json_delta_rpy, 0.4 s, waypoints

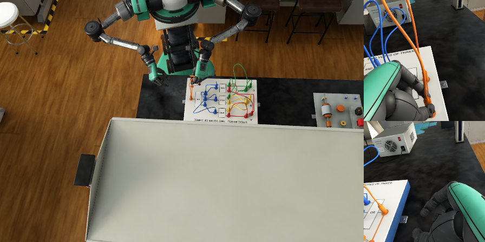R 545 -134 113, 33 66 -67, 90 -44 1, 12, tips 15 27 124, 15 66 125, 6 43 74, -10 40 66, -22 39 60. L 564 5 97, 0 -46 -89, -100 7 -4, 1, tips 16 -34 124, 16 -56 125, 7 -45 63, -10 -43 56, -22 -42 51. Base. Camera 1359 -93 1396, -40 0 -92, 18 98 -8

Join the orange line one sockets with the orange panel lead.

{"right": {"position": {"x": 0.2, "y": 0.0, "z": -0.1}, "rotation": {"roll": 0.0, "pitch": 0.0, "yaw": 0.1}, "thumb": {"thumb_x": -0.1, "thumb_y": 0.1, "thumb_z": 0.0}, "index": {"index_x": -0.2, "index_y": 0.4, "index_z": -0.8}, "middle": {"middle_x": -0.2, "middle_y": 0.4, "middle_z": -0.4}, "ring": {"ring_x": -0.1, "ring_y": 0.2, "ring_z": -0.5}, "little": {"little_x": 0.2, "little_y": 0.0, "little_z": 0.1}}, "left": {"position": {"x": -0.1, "y": -0.2, "z": -2.8}, "rotation": {"roll": 0.8, "pitch": 1.6, "yaw": 0.0}, "thumb": {"thumb_x": 0.8, "thumb_y": -15.8, "thumb_z": -5.7}, "index": {"index_x": 3.0, "index_y": 17.0, "index_z": -7.0}, "middle": {"middle_x": 0.0, "middle_y": 0.0, "middle_z": -0.2}, "ring": {"ring_x": -0.3, "ring_y": 0.5, "ring_z": -0.5}, "little": {"little_x": 0.6, "little_y": 0.6, "little_z": -0.1}}, "base": {"forward": 0.0, "left": -0.1, "turn_left": 0.0}}
